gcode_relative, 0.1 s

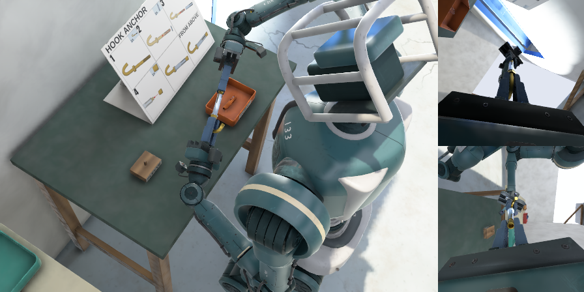R 383 -136 1021, -30 91 -29, -23 22 95, 14. L 350 -40 992, 29 -91 28, 40 38 83, 9. Base. Camera 7 586 2043, 24 -46 -85, -84 -53 6

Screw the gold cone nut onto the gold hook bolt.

T1 G91 G1 X0.0 Y0.0 Z0.0 A-0.8 B2.4 C-0.7 S28.8
T2 G91 G1 X0.0 Y-0.5 Z-0.1 A0.9 B-2.4 C0.4 S0.3
